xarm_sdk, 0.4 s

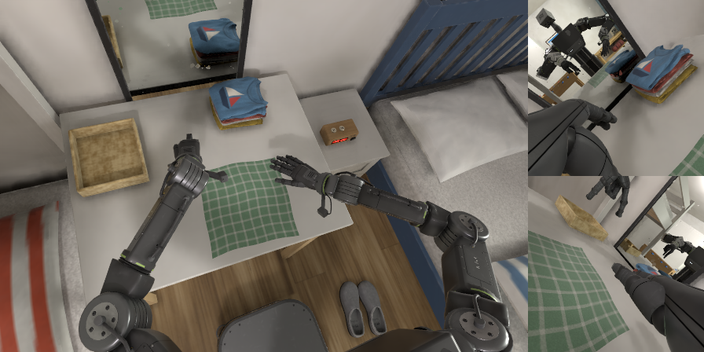R 550 -129 861, 21 19 -96, 81 52 28, 27, tips 52 83 65, 22 118 84, 4 127 88, -15 120 84, -34 103 72. L 669 128 951, 15 -6 -99, -97 19 -16, 81, tips 13 10 103, 20 -89 104, 5 -90 105, -9 -33 57, -18 -32 51. Base. Camera 284 198 1748, 32 -27 -91, -35 -93 15
right.set_servo_cartesian([550.4, -129.2, 860.9, 164.0, -2.7, 123.2])
right.set_gripper_position(282)
right.move_thumb(52.0, 83.0, 65.2)
right.move_index(22.1, 117.8, 84.3)
right.move_middle(3.9, 126.9, 88.5)
right.move_ring(-15.0, 120.1, 83.6)
right.move_little(-33.6, 102.6, 72.1)
left.set_servo_cartesian([668.9, 128.2, 951.0, -170.9, -1.9, -101.3])
left.set_gripper_position(850)
left.move_thumb(12.6, 10.3, 103.3)
left.move_index(20.1, -89.4, 104.2)
left.move_middle(5.3, -89.6, 105.2)
left.move_ring(-8.6, -33.3, 56.6)
left.move_little(-17.9, -32.4, 51.0)
base.move(0.0, 0.0, 0.0)

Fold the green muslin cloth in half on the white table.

right.set_gripper_position(850)
right.move_thumb(14.6, -9.9, 103.7)
right.move_index(19.5, 89.4, 104.0)
right.move_middle(5.1, 91.9, 105.2)
right.move_ring(-8.8, 33.5, 55.5)
right.move_little(-18.2, 32.0, 52.9)
left.set_servo_cartesian([668.9, 128.1, 951.0, -170.9, -1.8, -101.3])
left.move_thumb(12.3, 10.2, 103.5)
left.move_index(19.6, -89.0, 103.7)
left.move_middle(5.6, -90.3, 105.4)
left.move_ring(-8.6, -33.5, 55.3)
left.move_little(-17.7, -32.5, 50.0)
base.move(0.1, 0.0, 0.0)
